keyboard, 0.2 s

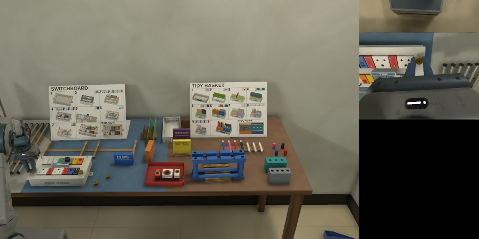R -704 984 1144, 0 100 0, -100 0 -7, 18. Base. Camera 1064, -1 54 84, 100 2 0

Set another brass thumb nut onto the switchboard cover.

> f3 x18
